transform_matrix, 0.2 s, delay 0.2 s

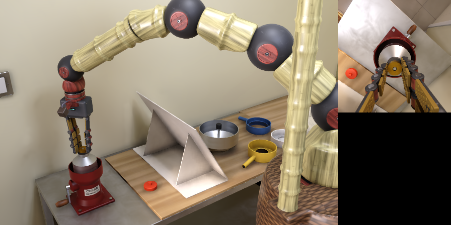R 593 538 1004, 0 0 -100, 65 76 0, 28. Camera -569 737 1656, 82 -37 -43, -43 -90 -3
matrix: -0.760 0.650 -0.001 0.593 0.650 0.760 0.003 0.538 0.003 0.001 -1.000 1.004; gripper: 0.028

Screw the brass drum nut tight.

matrix: 0.060 0.998 0.000 0.593 0.998 -0.060 0.002 0.537 0.002 0.000 -1.000 1.004; gripper: 0.017
